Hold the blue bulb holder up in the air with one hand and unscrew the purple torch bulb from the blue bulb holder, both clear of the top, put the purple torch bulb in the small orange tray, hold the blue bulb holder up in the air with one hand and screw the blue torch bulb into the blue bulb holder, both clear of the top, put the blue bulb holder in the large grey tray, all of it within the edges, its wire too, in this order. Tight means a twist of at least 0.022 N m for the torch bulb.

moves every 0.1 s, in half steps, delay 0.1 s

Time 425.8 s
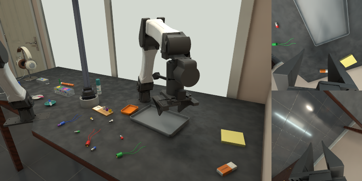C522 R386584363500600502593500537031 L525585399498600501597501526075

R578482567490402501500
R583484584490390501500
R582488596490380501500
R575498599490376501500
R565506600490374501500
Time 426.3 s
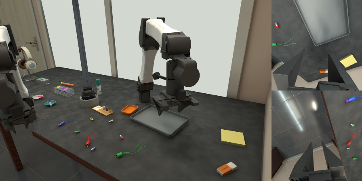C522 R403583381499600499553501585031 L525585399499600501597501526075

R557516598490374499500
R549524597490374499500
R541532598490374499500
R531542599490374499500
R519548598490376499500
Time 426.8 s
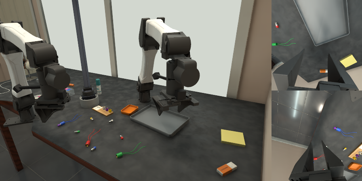C522 R412588403499600498481502598031 L525585399499600501597501526075

R507550597492380499500
R498548586494392499500
R493542574494406499500
R493534554494426499500
R495526538494444497500
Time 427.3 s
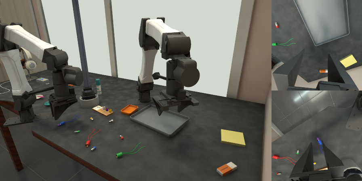C522 R410597422498600496426501567031 L525585399498600501597501526075

R498516520494464497500
R503508506496478496500
hold
R506500497496492496500
hold
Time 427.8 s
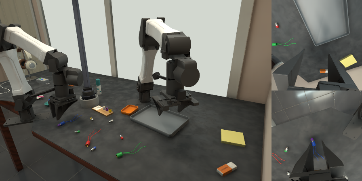C522 R409600425498600496417501556031 L525585399498600501597501526075

hold
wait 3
R512512497496496496500
R520522498495494491500
R526534500
R528542501495492491500
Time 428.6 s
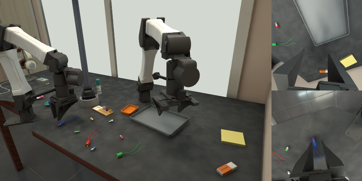C522 R411601425501600495417504555031 L525585399498600501597501526075

R524544502
R520542502496492496500
R516536503
R514530503
R510524503496494498500
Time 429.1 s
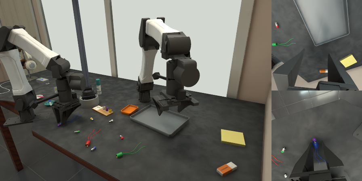C522 R413607426503600494415506553031 L525585399498600501597501526075

R506518501
hold
hold
R502508500
R500504498500498500500
hold
R500502498
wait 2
R502502500500498500469
hold
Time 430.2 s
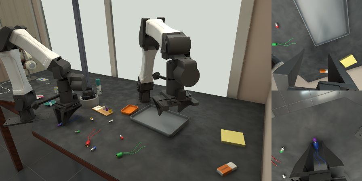C522 R414608426503600493415506552031 L525585399498600501597501526075

hold
hold
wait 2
R494488501500500502500 L496494498494518495461
R490472503502500504500 L491486493491536493500
R485454507503504506500 L479478490485558491500
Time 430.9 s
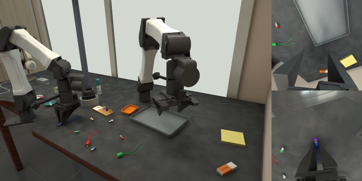C522 R414608426503600493415506552013 L525585399499600501597501524059

R487436511506512503500 L463466489481576488500
R493420513510524499500 L447454485477596486500
R491414515514540497500 L433446484475608486500
R492420521520558498500 L425444485473620483500
R493430528526578500500 L419444487474626482500
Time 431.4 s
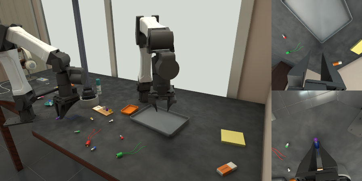C522 R414597427503600496420505560013 L515580397502600491597496478036

R497442536532596501500 L415444490472628479500
R502452542538610503500 L410442492472628477500
R510460547544620506500 L408440494470628475500
R520464548547626508500 L406440497468628473500
R532460547549630509500 L401438503466628473500
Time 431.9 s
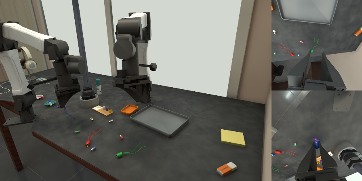C522 R416587430508599510462494592013 L497570397498597475556481420036

R544458546551632509500 L399436509464628473500
R559456540555630509500 L396434515463626470500
R569456532558630507500 L398434521461622470500
R566460524552610507500 L420446519466600475500
R550468521540578506500 L451464510
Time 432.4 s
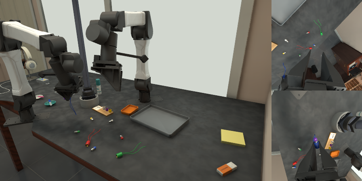C522 R423581434520594526531468589013 L476560402486591462485460410036

L482480498483536486500
hold
L503498492
R516494503
hold
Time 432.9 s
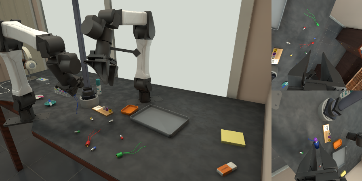C522 R427578437525591532553459574013 L472557403483590459464455418036

hold
hold
hold
hold
hold
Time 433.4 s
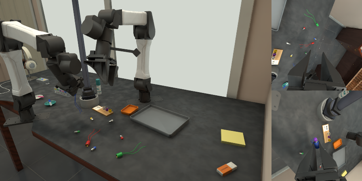C522 R427578437525591533554459574013 L472557402483589459464455418036

hold
hold
hold
hold
hold
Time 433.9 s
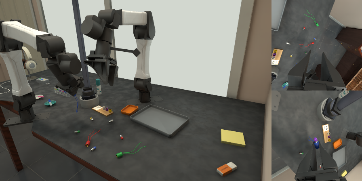C522 R427578437525591533554459574013 L472557402483589459464455418036

hold
hold
hold
hold
hold
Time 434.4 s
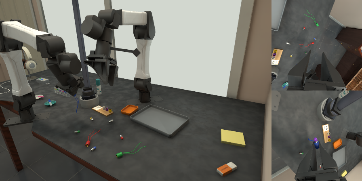C522 R427578437525591533554459574013 L472557403483589459464455418036

hold
hold
hold
hold
hold
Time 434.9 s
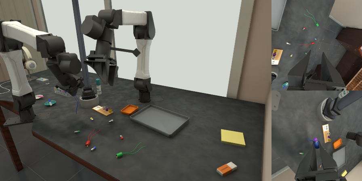C522 R427578437525591533554459574013 L472557403483589459464455418036

hold
hold
hold
hold
R516494499506508499500
R536482501520532500500
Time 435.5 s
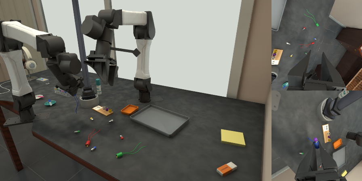C522 R427578437525591533554459574013 L472557403483589459464455418036

R558468501536560501500
R575454495550586507500
R583444488559600509500
R587438476567608514500 L501494490492504497500
R586434464575612519500 L499490488488510497500
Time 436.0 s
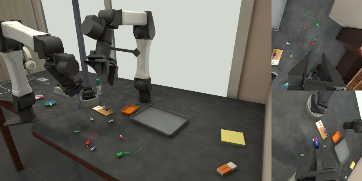C522 R435574435535586538576450542013 L472557403483589459464455418036

R583432451578610521500 L491484493484520495500
R578430441580608521500 L480478504481532492500
R571432432580600521500 L464470519477546490500
R563436427579592519500 L449462529475558488500
R555442427571580517500 L438458539471566487500
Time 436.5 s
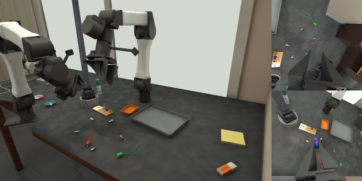C522 R445565426551574544586458470013 L469555404479587456452451427036

R547450430563568512500 L436458542471568487500
R536460441549552509500 L438462544471566487500
R526466452538538503500 L446464545471560487500
R521476466526526502500 L452468540475552490500
R516482477518516500500 L461474535477542492500
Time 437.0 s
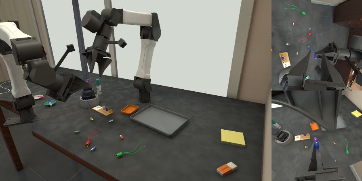C522 R450559415562565544571478433013 L458548413466582454427446458036

L472480524482532494500
L480486516486522495500
hold
L494496503492508497500
hold
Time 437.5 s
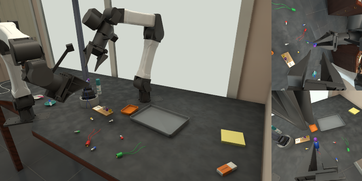C522 R451558414563564544568483429013 L453545417460580455420446475036

hold
hold
hold
hold
hold
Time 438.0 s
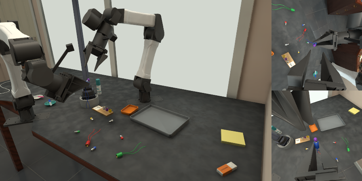C522 R451558414563564544568483429013 L453545417460580455419446476036

hold
hold
hold
L493494489493502509491
L488496479492502519500
L488508473492500523500
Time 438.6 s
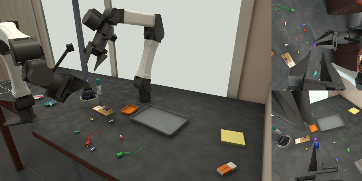C522 R451558414563564544568483429013 L453545417459579454420445476027

L489520469496498524500
L488530473496498520500
L488534475499498516500
L490528481499500514500
L493520485499500512500
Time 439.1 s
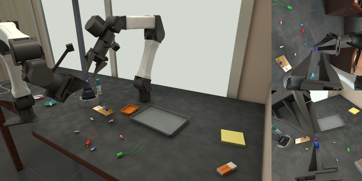C522 R451558414563564544568483429013 L453553413455576453425439474027

L495510488497500512500
L497504492497500510500
hold
hold
hold
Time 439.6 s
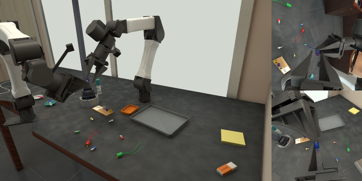C522 R451558414563564544568483429013 L453555411453575453427437473027

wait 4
L502496496496498500500
L503494494496498498500
L500494496
L498494496496498496481
hold
hold
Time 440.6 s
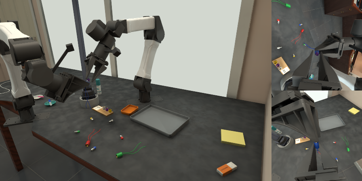C522 R451558414563564544568483428013 L452554411453574452427437474009

L498498498
L500498500504494502500
L499502506524464520497
L501508514548428545500
L501510516570394565500
L500510518583372580500
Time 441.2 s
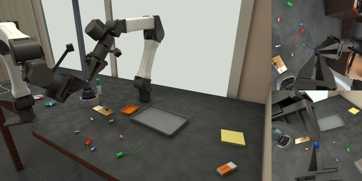C522 R451558414563564544568483428013 L452554411454575452437434459008

L496508518592358589500
L492504517596352593500
L486500517596350595500
L481494512596350597500
L476486504593350601500
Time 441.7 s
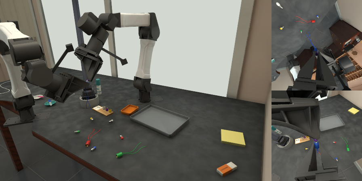C522 R451558413563564544567483428013 L453555412456577453520458412008

L470478495591350603500
L472476493589350605500
L475476492589350603500
L479474490589350603500
L481476484589350603500
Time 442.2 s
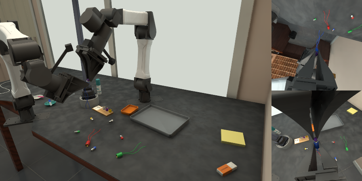C522 R452557413564563543567482428013 L452554412455577455587527458008

L488478483589350601500
L494480479587348598500
L504488478586346594500
L514498481582352586500
L516514501563394556500
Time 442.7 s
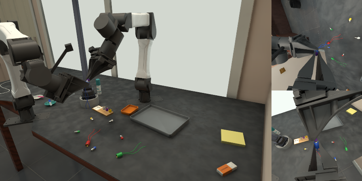C522 R452557412564563543567482428013 L451553412451575455548566558008

L518526522536448521518
L523526514500508482500
L528520501467558449500
L523512492442596428500
L519506488427622415500
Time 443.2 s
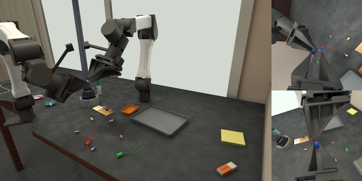C522 R452557413564563543567482428013 L452555413453576455540564566026

L517506492418636408500
L516506495415646402500
L514504495413650400500
L517498490411648399500
L516484479405644401500
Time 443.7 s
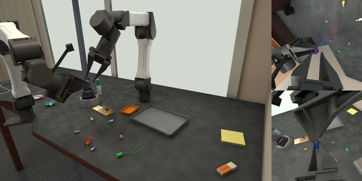C522 R452557413564563543567482428013 L452554411455576453589543485026

L512470475399642402500
L510478477399644402500
L508486479401644400500
L504486480401646402500
L501490486403646401500
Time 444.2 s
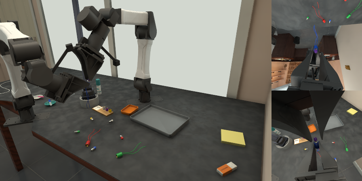C522 R452557413564563543567482428013 L452553410454574450549474417026

L493490487403646403500
L489486489404644405500
L490488495410634413500
L494488497421618424500
L503492494435592440500
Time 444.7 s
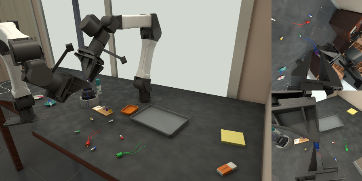C522 R452557413564563543567482428013 L452554411453574452458433438026

L509494491452564455500
L507494487467542471500
hold
hold
hold
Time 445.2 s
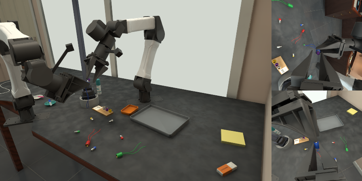C522 R452557413564563543567482428013 L454554410454574451428437472026

hold
hold
hold
L498498500500502502500
L496496502502504502500
L492496501504506502500
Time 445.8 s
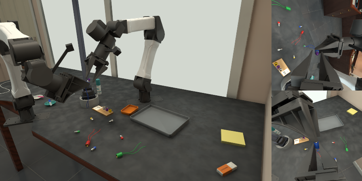C522 R452557413564563543567482428013 L453554410454574451426437475026

L490496501504506502482
hold
L492494497
hold
L496494498502502500497
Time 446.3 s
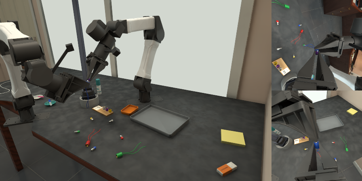C522 R452557413564563543567482428013 L452554410453574452426437475009

hold
L496496498506496505500
L502500502524464522500
L505504507546426542500
L507506509569392563500
L507506509581368576500
